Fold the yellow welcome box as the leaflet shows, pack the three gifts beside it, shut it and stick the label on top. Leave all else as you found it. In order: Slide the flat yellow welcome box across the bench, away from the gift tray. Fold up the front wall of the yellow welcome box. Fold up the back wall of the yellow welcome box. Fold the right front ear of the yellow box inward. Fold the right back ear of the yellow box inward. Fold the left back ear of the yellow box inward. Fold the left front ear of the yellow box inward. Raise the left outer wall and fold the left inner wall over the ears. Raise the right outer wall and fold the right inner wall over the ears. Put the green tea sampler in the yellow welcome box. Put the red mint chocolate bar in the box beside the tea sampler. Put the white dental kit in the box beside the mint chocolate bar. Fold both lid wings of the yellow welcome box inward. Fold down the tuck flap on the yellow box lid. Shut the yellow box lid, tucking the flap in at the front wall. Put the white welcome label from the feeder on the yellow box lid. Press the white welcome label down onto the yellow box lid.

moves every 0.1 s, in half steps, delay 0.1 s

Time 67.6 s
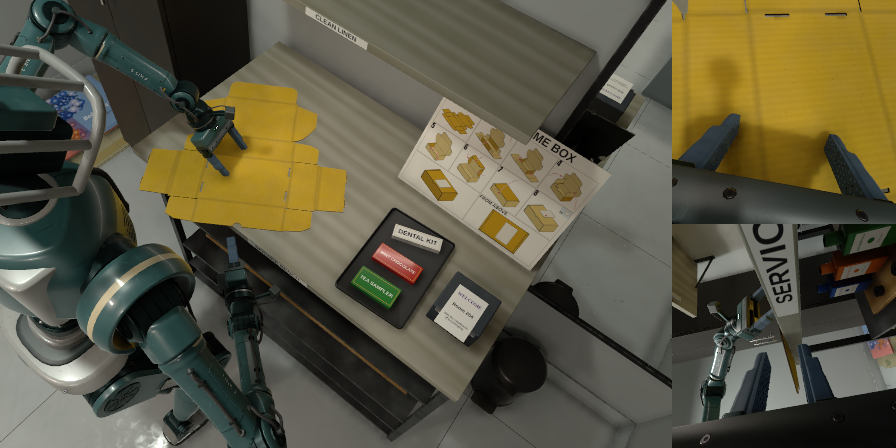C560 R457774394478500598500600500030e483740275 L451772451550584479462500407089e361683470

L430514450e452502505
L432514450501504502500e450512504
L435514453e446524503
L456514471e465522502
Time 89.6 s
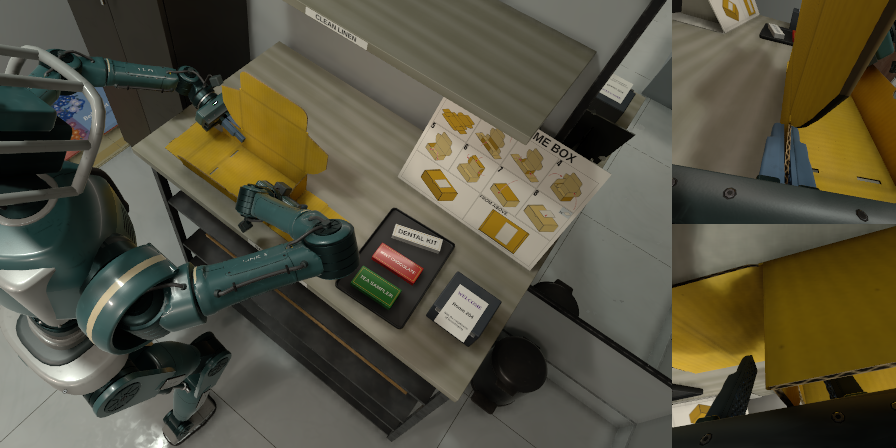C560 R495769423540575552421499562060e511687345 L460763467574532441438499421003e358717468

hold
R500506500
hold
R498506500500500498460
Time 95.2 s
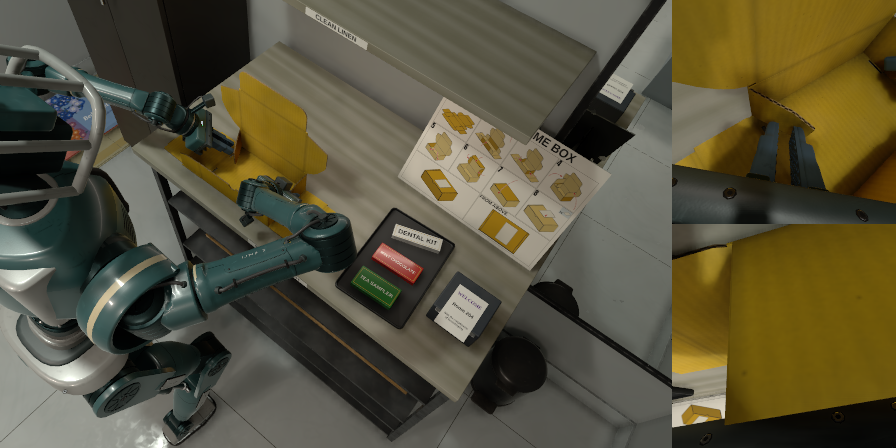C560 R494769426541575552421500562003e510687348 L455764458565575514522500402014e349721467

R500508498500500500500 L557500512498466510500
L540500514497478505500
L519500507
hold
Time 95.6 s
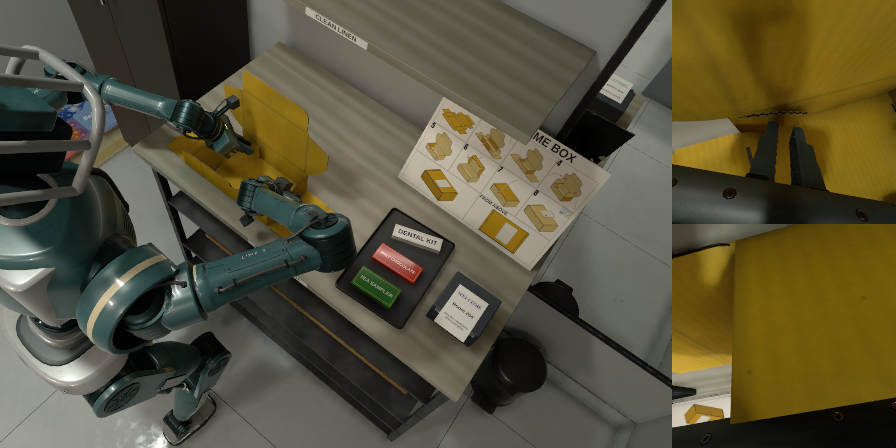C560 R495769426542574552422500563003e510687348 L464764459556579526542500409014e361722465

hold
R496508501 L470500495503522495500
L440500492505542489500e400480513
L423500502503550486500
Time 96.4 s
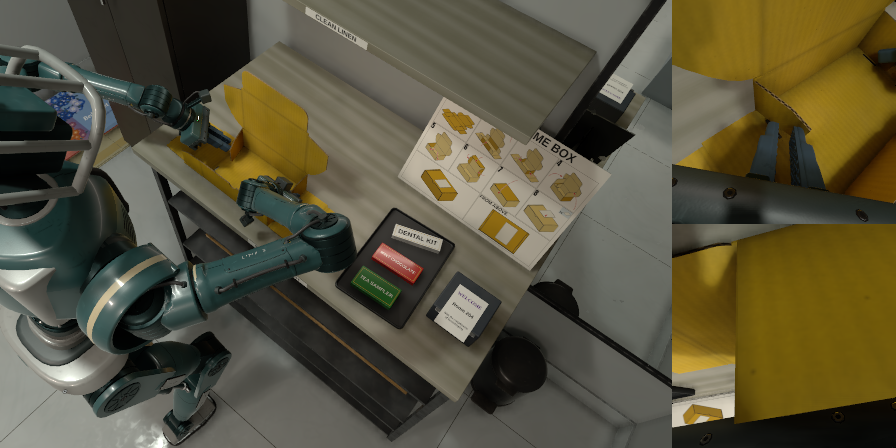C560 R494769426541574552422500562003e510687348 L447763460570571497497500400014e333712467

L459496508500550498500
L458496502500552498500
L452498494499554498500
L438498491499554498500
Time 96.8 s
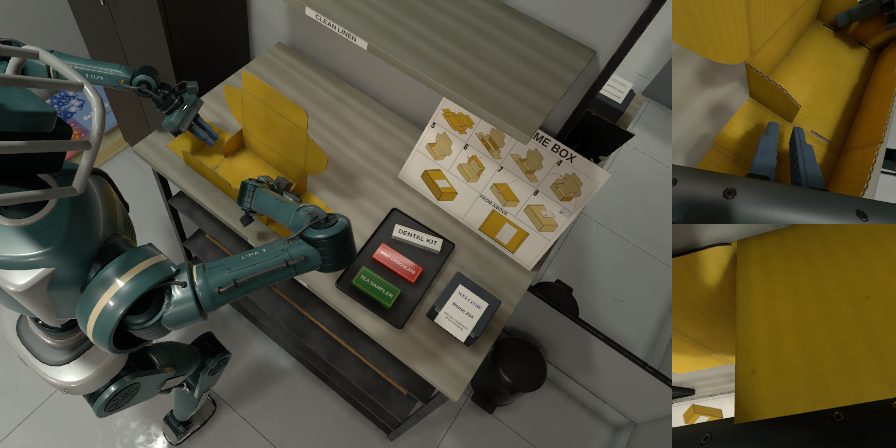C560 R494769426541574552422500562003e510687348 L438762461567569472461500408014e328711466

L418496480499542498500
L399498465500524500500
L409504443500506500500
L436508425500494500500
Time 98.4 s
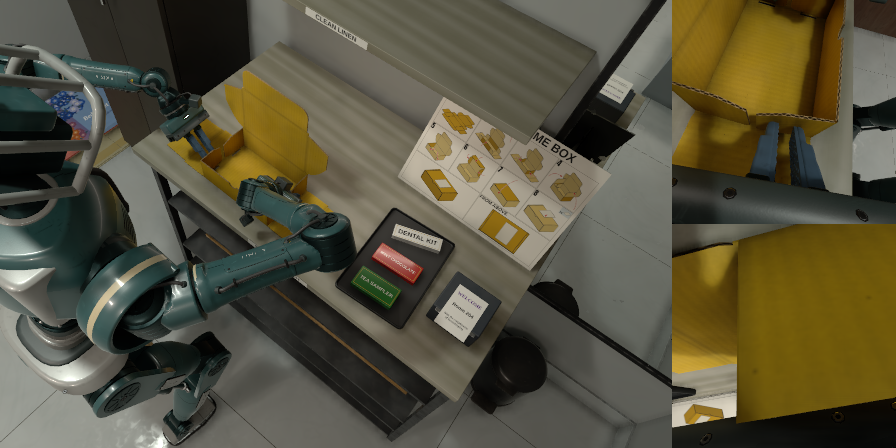C560 R494769426542575552422500562003e510687348 L441764449551574457435500424014e341715468

L532500446508528508500
L516500444505520505500
L504502458501510502500
L499500477500504500500
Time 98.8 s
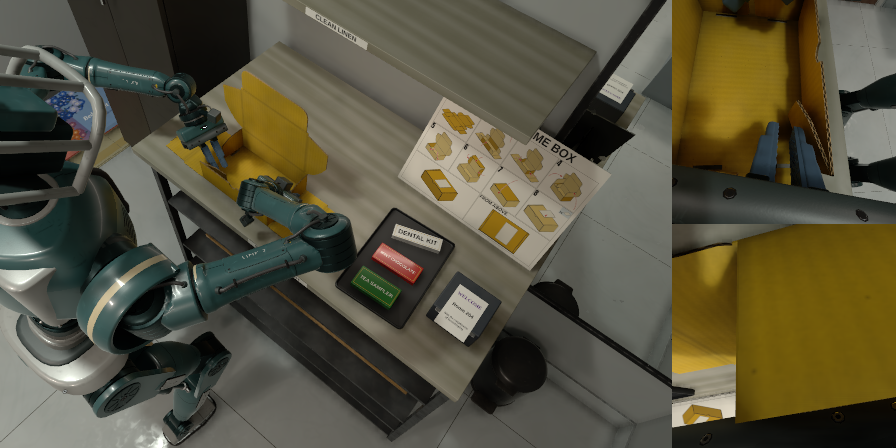C560 R494769426541575552421500562003e510687348 L447764439539579452423500436014e350715468

L499500498500498500500
L498502518499494498500
L490496541495486497500e471492501
L480490557493478494500
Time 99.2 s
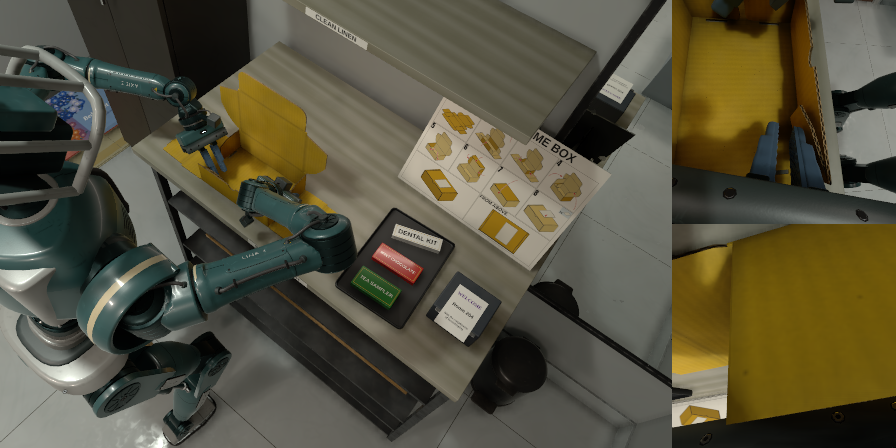C560 R494769426540575553421500561003e511687347 L446764439541578453424500435014e348715469

L469474558494472492500
L457462549492468492500
L463464532493474494500
L483484512
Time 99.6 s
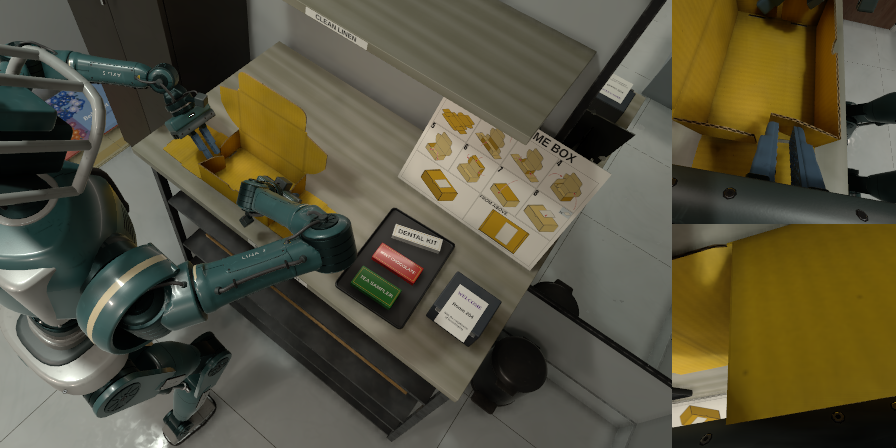C560 R494769426540575553421500561003e511687347 L439758450554573458439500421014e334711467

L498496501
L502500500500500500500
hold
hold
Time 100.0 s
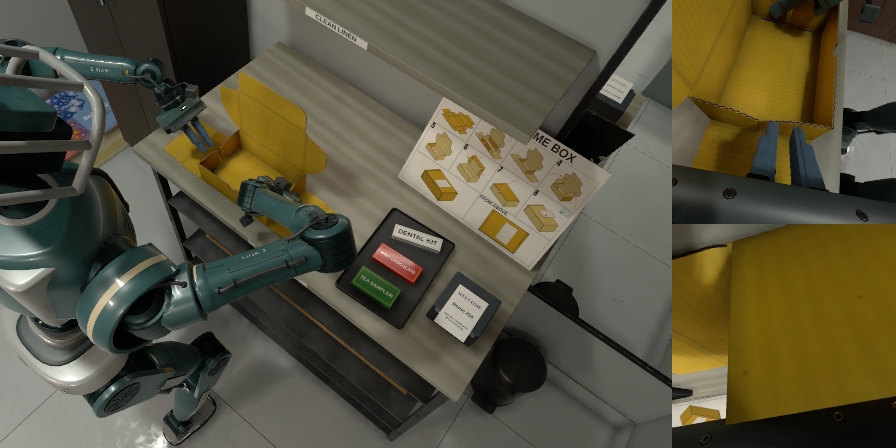C560 R494769426540575553421500561003e511687347 L438757451555573459441500419014e333711467

hold
R504508499503502503500 L470480530497500495536
R505508497507502506500 L439462557494500492500
R505508497508502508500 L420462575494500492500
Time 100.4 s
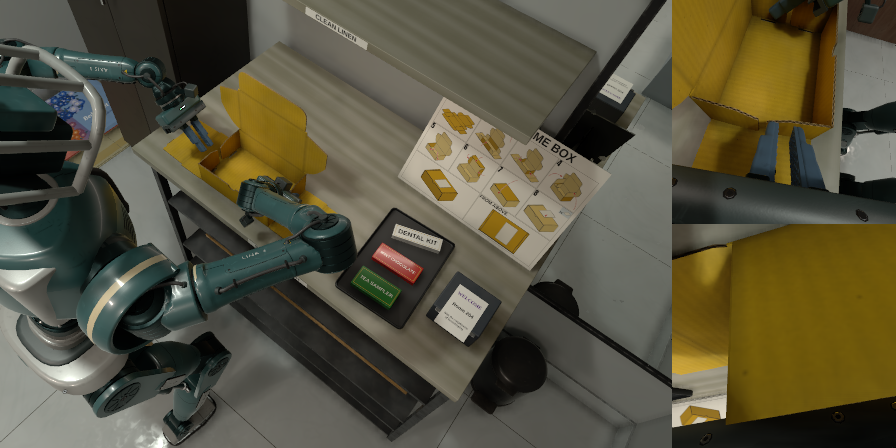C560 R494769426539575554421498561003e511688346 L434754454557571459441500419021e326710466

R503508497508502510500 L422476574494502492500
R503508497508502510500 L420494575492502490500
R503508497508502510500 L423512570492500490500
R503508497508502510500 L434540558492500490500
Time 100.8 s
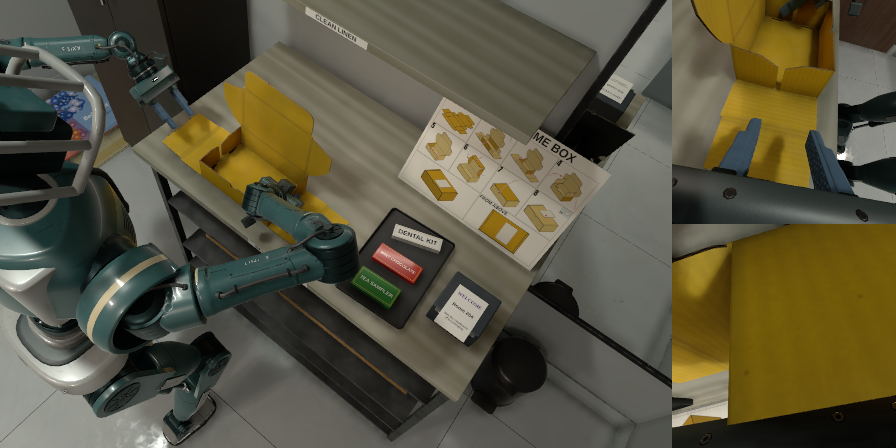C560 R494769426535574557422489561003e513689342 L417750470561564454440500420050e315708461

R503508497508502510500e508520475 L455562541492500490500
Re507520481 L479576518492500492500e508522500
R502508499 L500576502494500492500
L519552488497500495500
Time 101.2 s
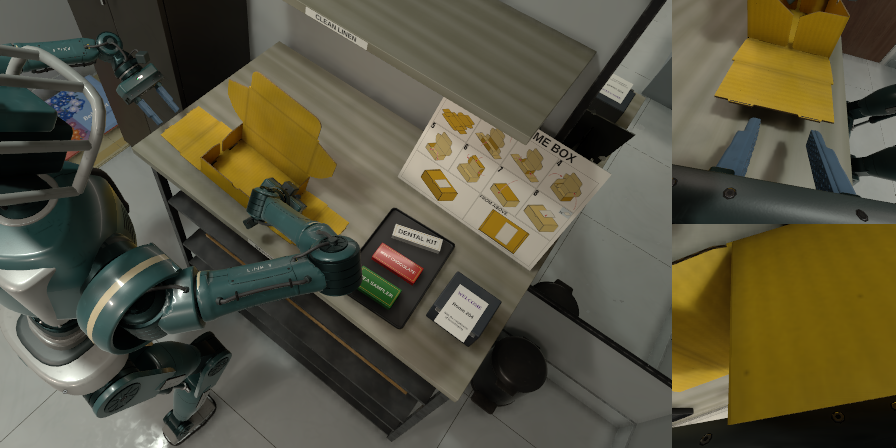C560 R495769426531574560422483561003e514691338 L409762477566557451440500420050e316712460

L530528477497500497500
L538508472497500497500
L538504472499500496500
L525500483
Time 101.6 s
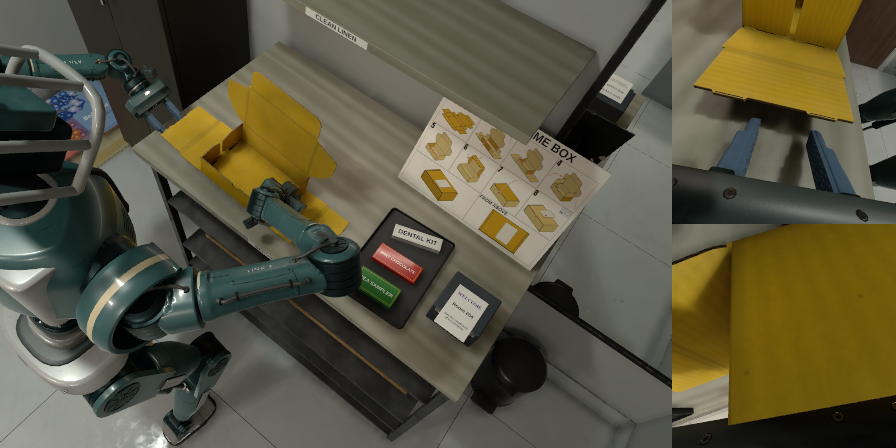C560 R495769426531574560422483561003e514691338 L416768472568553449440500420050e319716461

L510500494500500500500
hold
hold
L512480495500502498500
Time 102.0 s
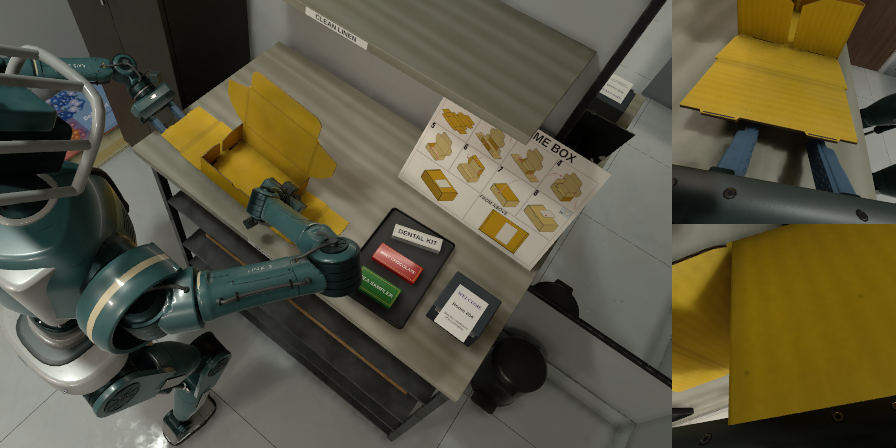C560 R495769426531574560422483561003e514691338 L418768471568553450440500420050e319716461

R500508500500500500500 L522460487504504493500
R500508500497500495500 L524460485510510486500
R500508500494500492500 L520474486517516481500
R500508500494502490500 L519486490526522478500
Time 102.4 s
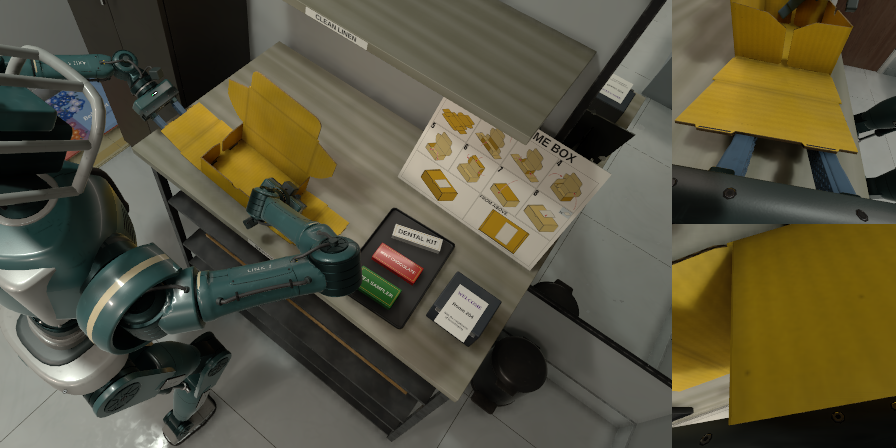C560 R495769426533574559422486561003e513691340 L421761468569551449437508423050e320715461

R500508500494502490500 L516492494532524477500
R500508500494502492500 L514496495538526480500
R500508500494502492500 L514496495539528483500
R500508500496502493500 L515494497540528487500
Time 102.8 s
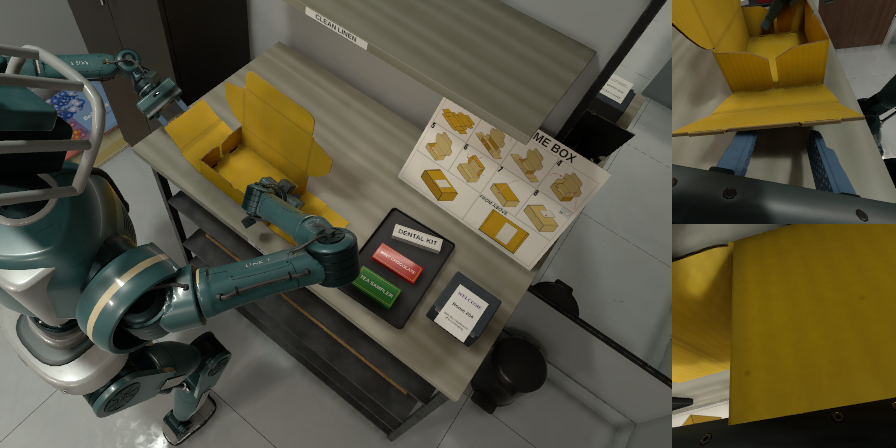C560 R494769426537574556421493561003e512690343 L424760467568553449428535440050e321716462

R500508500496502493500 L517492498540528489500
L517490496540530489500e518488511
R500508500497502495500 L519488496540530489500
R502508499497502495500 L522486495539530491500
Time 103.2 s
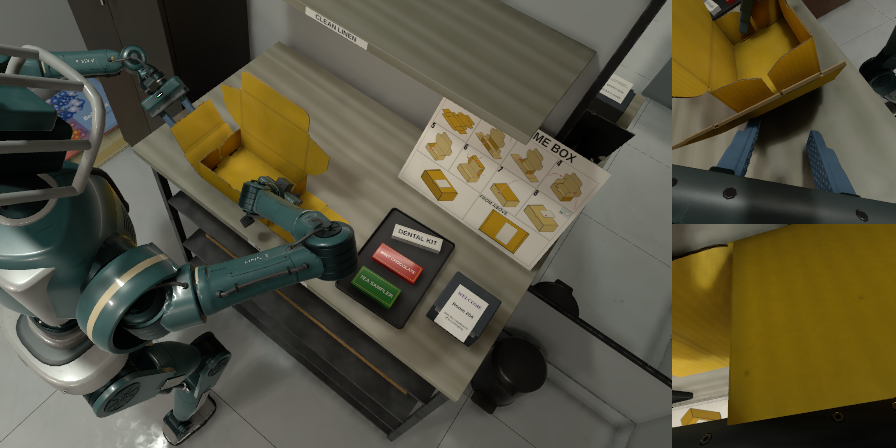C560 R494769426539574554421497561003e512689345 L427758466563562453422555470050e325714464

L524484494539532493500
R502508499499502498500 L529482493538532495500
L535482490538534495500
L538482487536534494500
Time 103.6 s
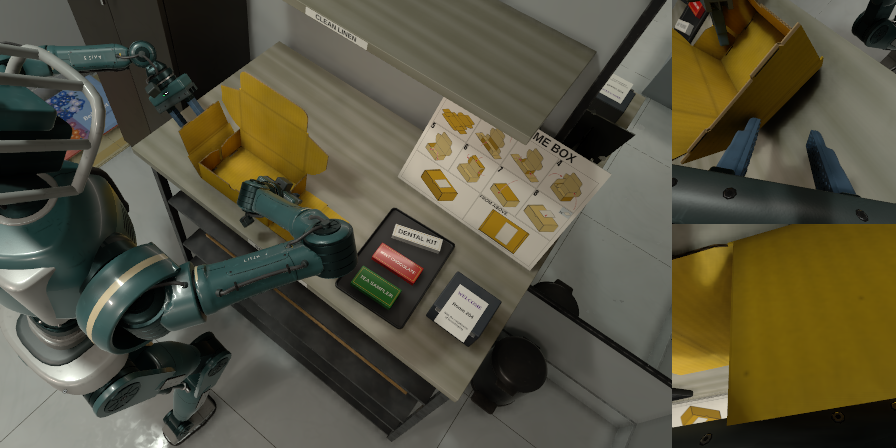C560 R494769426540574553421499561003e511689346 L433754465556572458422563505050e332713466

L541484483536534496500
L541488483536530496500
L542494481536522496500
L535502484536510496500
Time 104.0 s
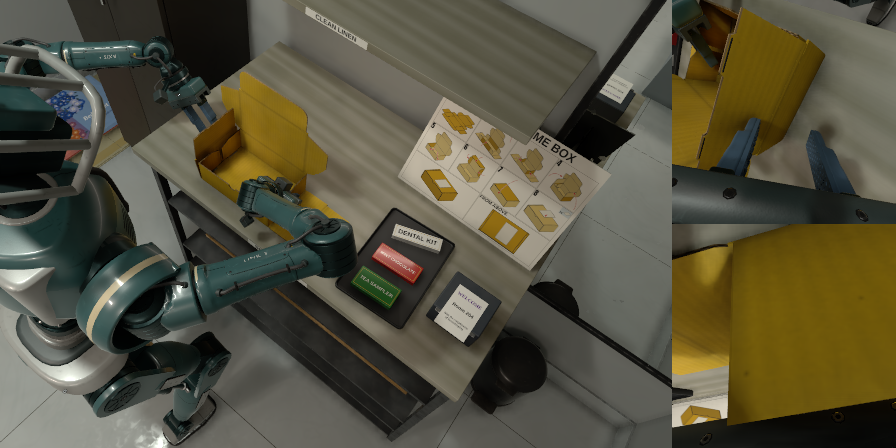C560 R494769426540574553421499561003e511689346 L441752462549581466429559539050e341711469

L531508483536500496500
L524512485535494498500
L520514484534490502500
L518516486534488502500
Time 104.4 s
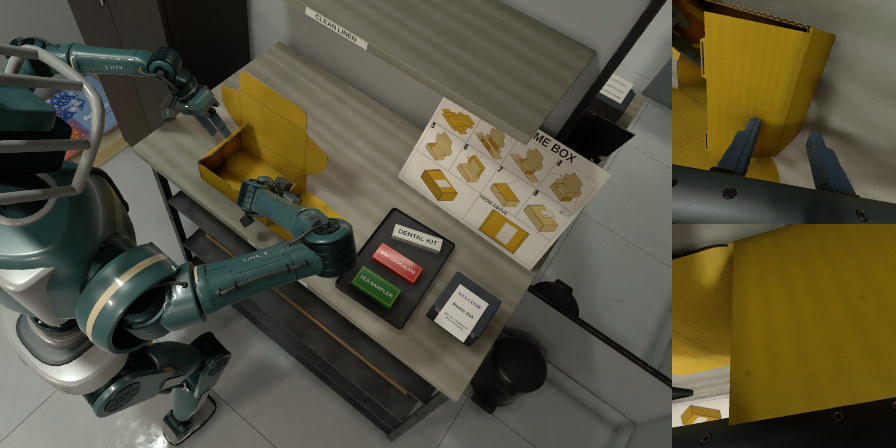C560 R494769426541574553421499561003e511689346 L446753459550586489430548553049e345710469

L515518487534488502500
L513522489534488502500
L511526490536490503500
L508530492536492505500
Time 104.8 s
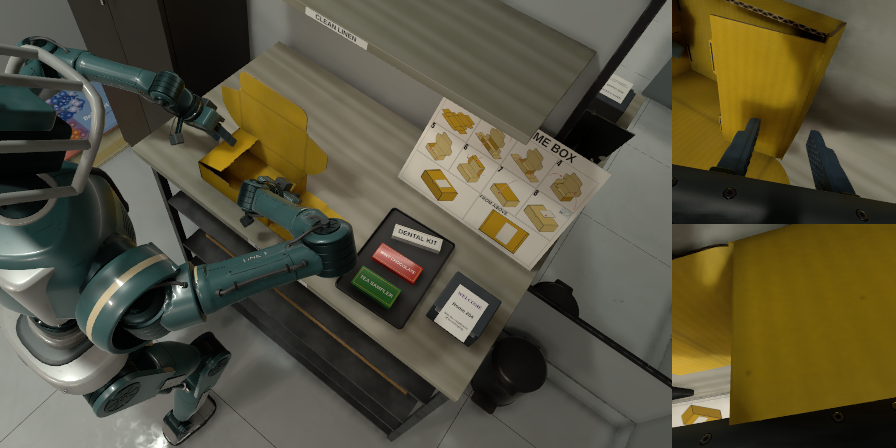C560 R494769426541574553421500561003e511689346 L449756457549586516424532557050e352711469

L506536493535492509500
L505540497532494514500
L502540499528498519500
L500530502517498514500
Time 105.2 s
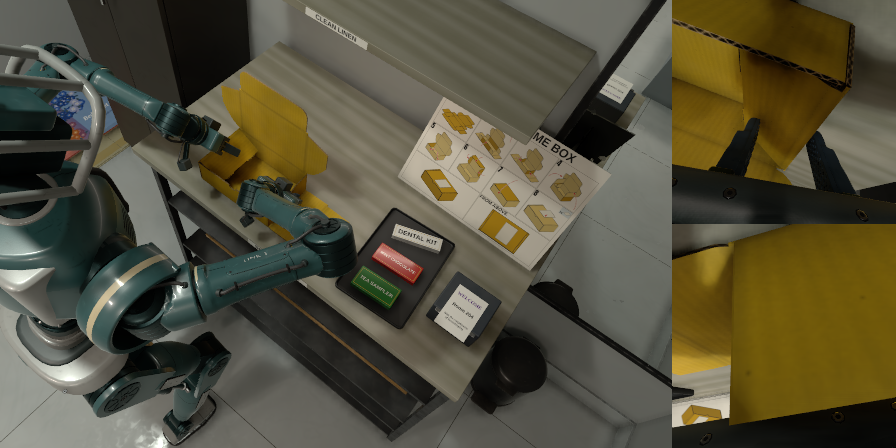C560 R494769426541574553421500561003e511689346 L451763455542582539421513560050e362714468

L498516501506498508500
hold
L500504502
hold
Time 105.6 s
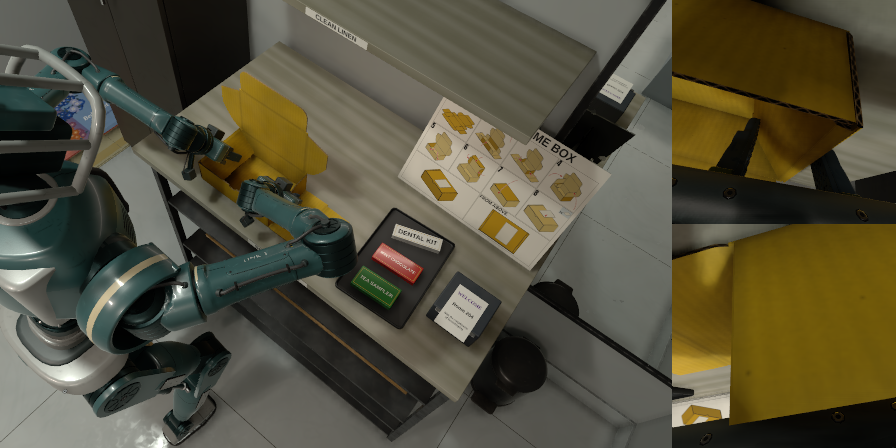C560 R494769426541574553421500561003e511689346 L451765455538582544420506560050e364714467

L500502502500500502464
L495508511501500504500
L490516522504500507500
R500508500 L490514522505500505500
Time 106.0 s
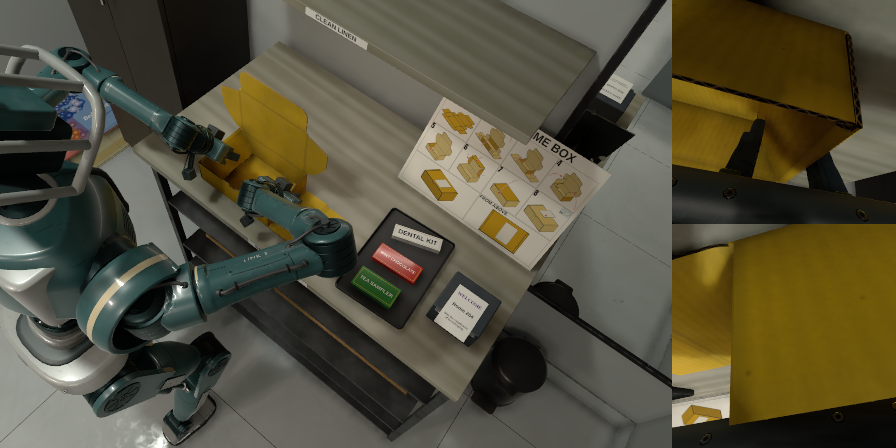C560 R494769426541574553421500562003e511689346 L450766456537582544420504560036e364714468

L494506517505500505500
L495504513
L495500511
L496498509
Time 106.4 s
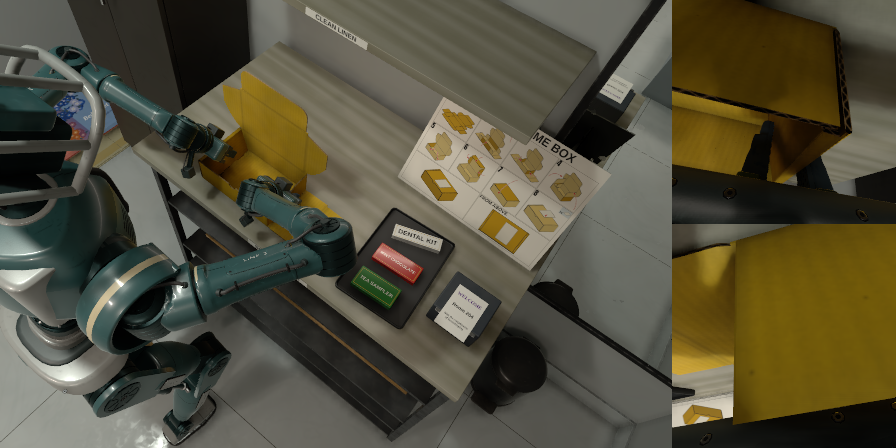C560 R494769426541574552422500562003e511689347 L450767458536582544421502561022e363714468

L496496509
L496502507503496503490
L496512507
L499526506
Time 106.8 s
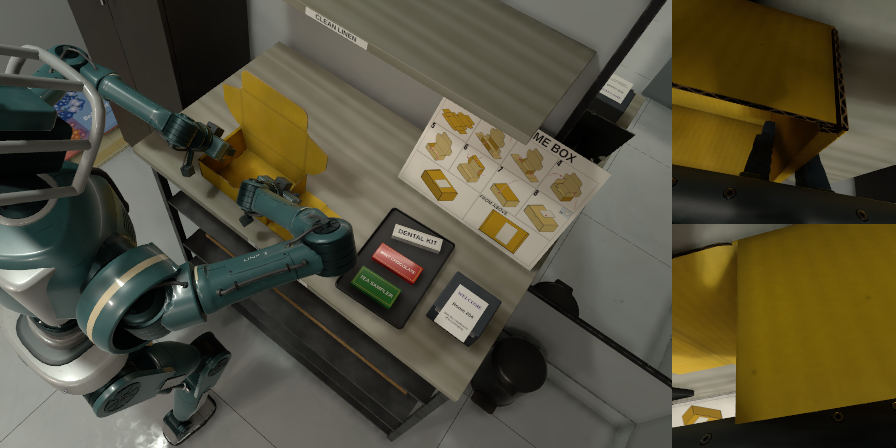C560 R494769426541574553421500562003e511689347 L449766458536582545421502561019e363714468

L499536506503498505504
L499542506
L497540505499498506500
hold
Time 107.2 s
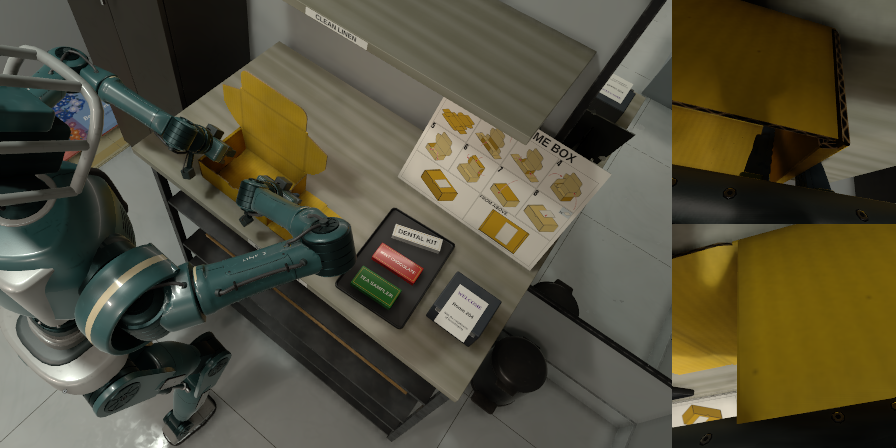C560 R494769426541574553421500562003e511689347 L449768459537581546420501561020e363715467

hold
hold
hold
L497520503499498506490
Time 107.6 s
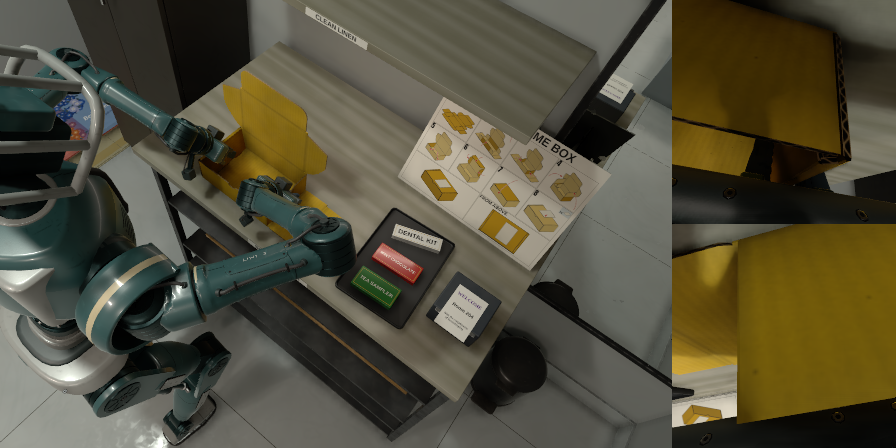C560 R494769426541574553421500562003e511689347 L449769459537581546420502561019e363715467

L497516503
L497510503499498504491
L500506502499498504493
L500506500499498504494
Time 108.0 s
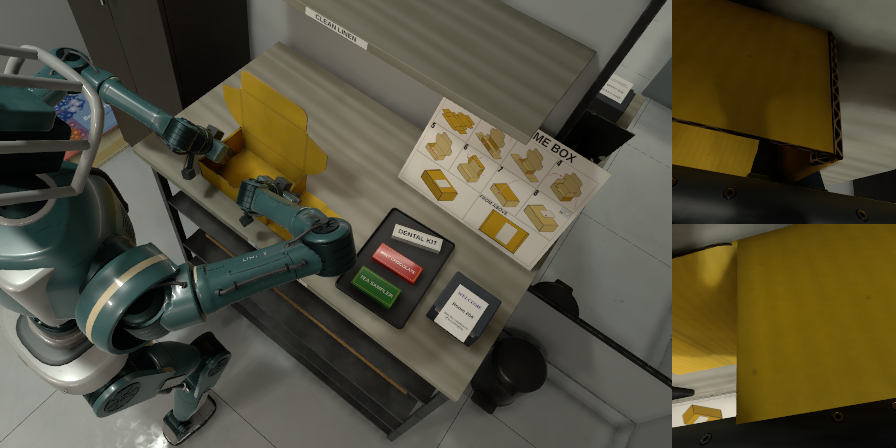C560 R494769426541574552422500562003e511689347 L449769459536581546420501560010e363715468

L502504499500498502495
L502504499500498502495
hold
hold
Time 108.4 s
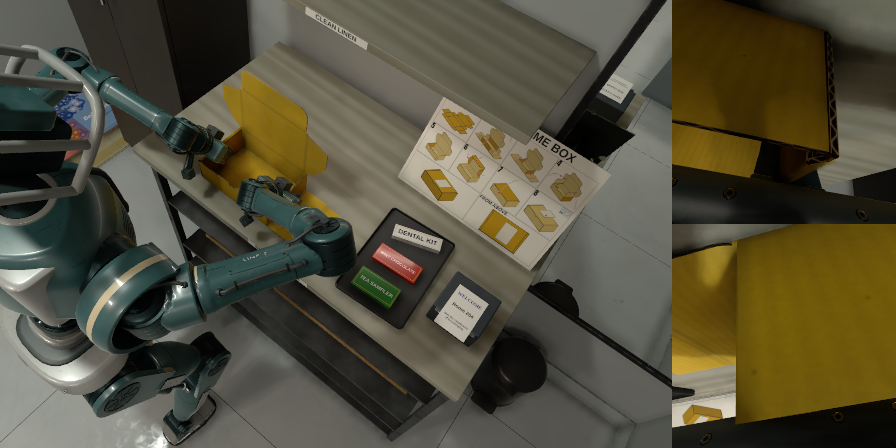C560 R494769426541574553421500562003e511689347 L449769459535581546420500560009e363715468

hold
L502512499498498500509
L502520499
L502526499
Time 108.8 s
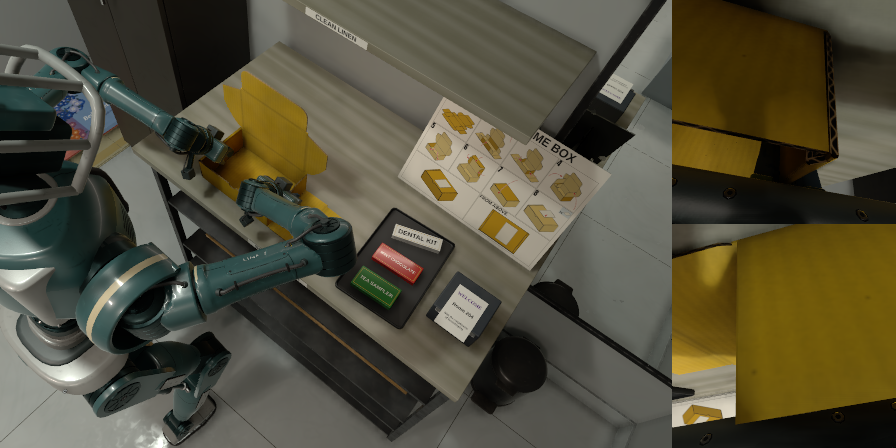C560 R494769426541574553421500562003e511689347 L449769459535582546420500560010e363715467

L502524500
L502522500500500500509
L502518500
L504508501
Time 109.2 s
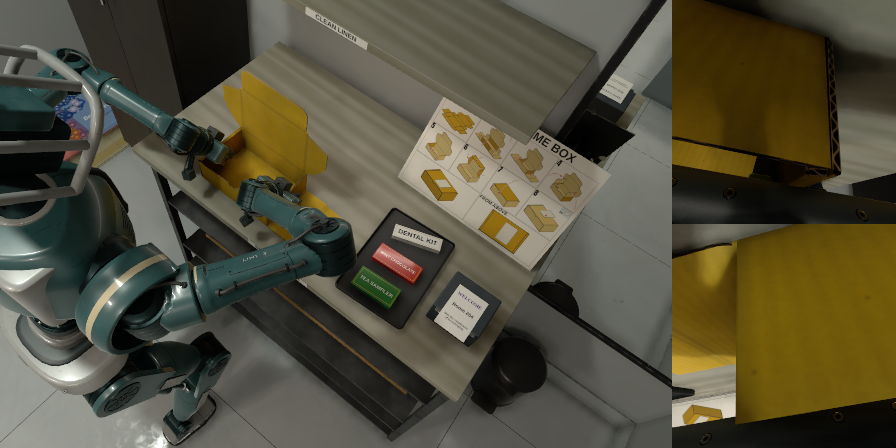C560 R494769426541574553422500562003e511689347 L449770459534582545420500560010e363715467

L504498501
L504496501
hold
hold
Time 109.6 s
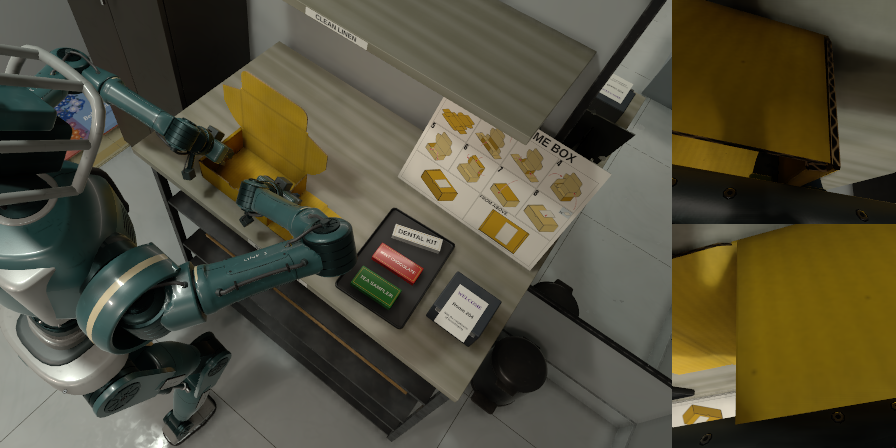C560 R494769426541574552422500562003e511689346 L449770459535582545420500560010e363715467

hold
R500502498500500500540 L502500500500498500490
R500492498500500500540
R500466500500500500540
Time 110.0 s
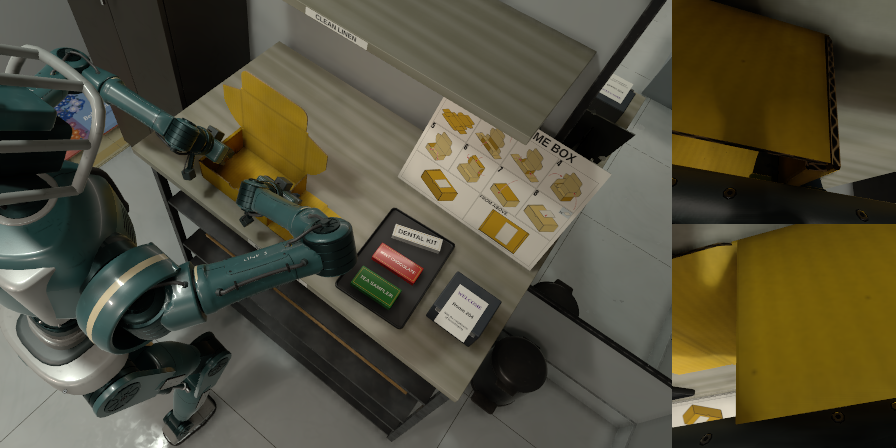C560 R494769426541575552422500562010e511689346 L449770459535582545420500560010e363715467

R502438499501502502535
R509434490499510512500
R515446479497518528500
R524464469496528542500
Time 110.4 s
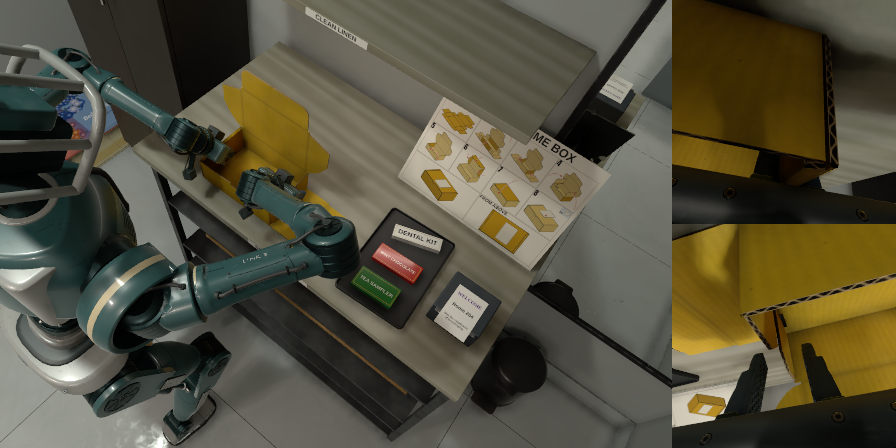C560 R495758425539577550425496566046e512681340 L449770459534582546420500560009e364715467

R530476462494536552500
R531486458492538558500
R529488458494538560500
R529494458494540560500
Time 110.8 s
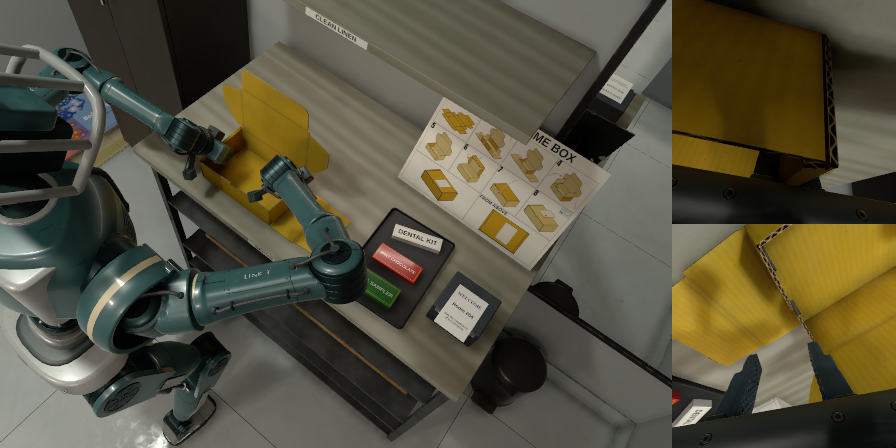C560 R500753418521589540445477580050e514680329 L449770459534582546420500560009e364715467

R529498458494540558500
R528502460494540558500
R528502460494538558500 L500500500499500498500
R526502461492538560500 L500500500497500495500
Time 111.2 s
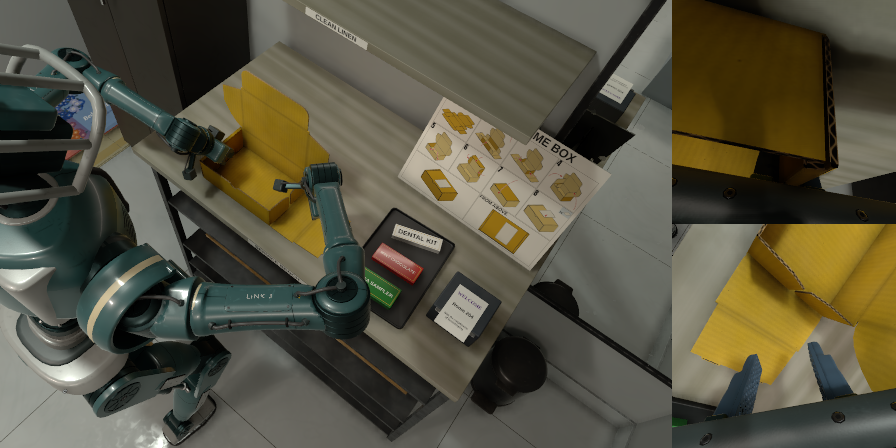C560 R507752408489593534489465593050e516686315 L449770459534582546420500560009e363715467

R526500461492538560500 L500500500496500493500
R527498463494540558500 L500500500494500492500
R529498464494538558500e496520472 L498500501494500490500
R529496464494538558500e498518481 L498500501492500490500e476498505
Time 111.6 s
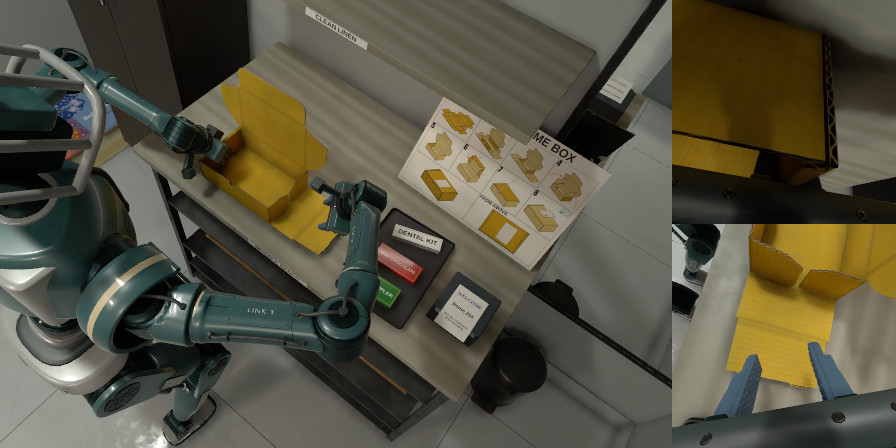C560 R513752400460584537529473592050e515691308 L449770459538582543420506560009e360716468

R529498466495538556500 L498500501492500490500
R528512470495534552500 L500498502492500490500
R525532473497528547500 L500498502494500490500
R516562483500516533500 L500500500496500493500
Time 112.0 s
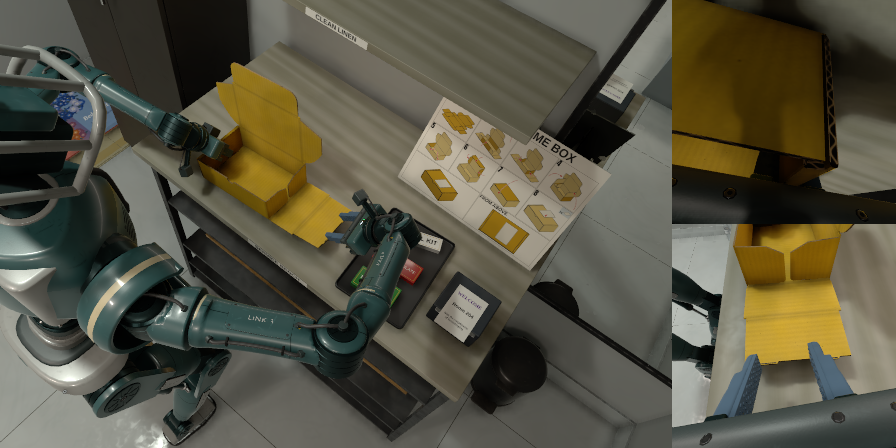C560 R520753394441565547558494581050e515697306 L448770460544581538421515559009e356715468

R506582493504506517500 L500500500
R487568509506502510500
R474540522505500505500
R462516530503500503500
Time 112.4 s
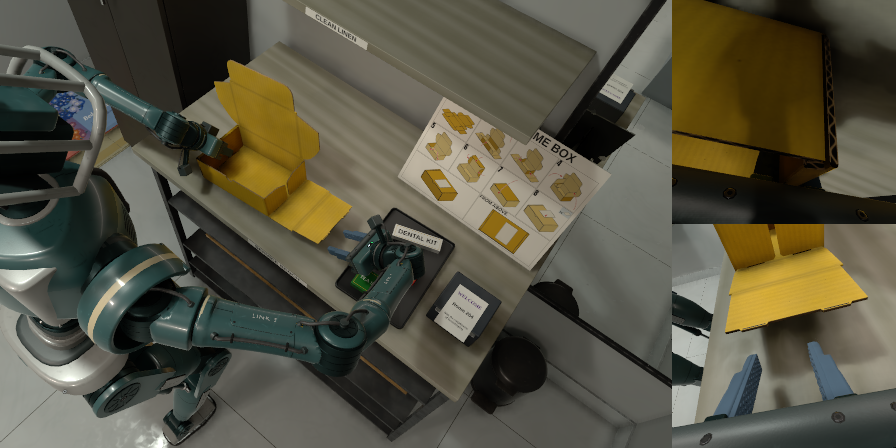C560 R519767394435555552563500578050e515705310 L449770460545581537421517559009e355716468

R459506531503500503500
R474500521
R490500508
hold
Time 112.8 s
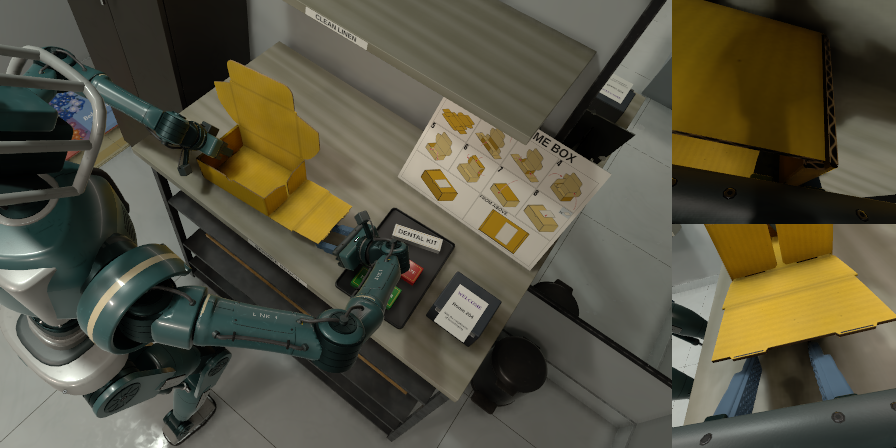C560 R513768399434553553562500578050e515706311 L448770460545581537421517559009e355715468

hold
hold
hold
hold
